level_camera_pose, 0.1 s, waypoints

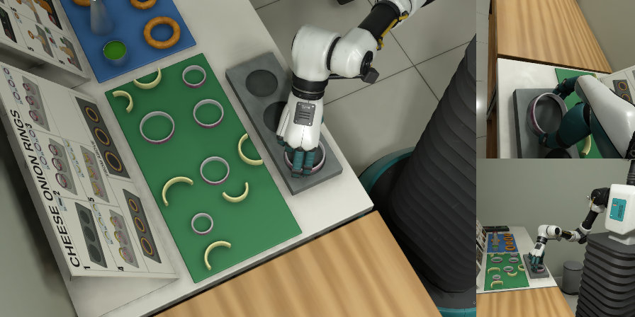R 135 1217 582, 0 100 0, -19 0 -98, 72, tips 15 3 124, 24 91 126, 6 91 125, -10 42 56, -22 42 51. Base. Camera 2065, 1 91 42, 100 -1 0
R534804396500600500481500402072t500500500i500500500m500500500r500500500l500500500 B500500500

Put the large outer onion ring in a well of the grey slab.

R534806396500600500481500402057t500510500i499495500m500495500l501499501
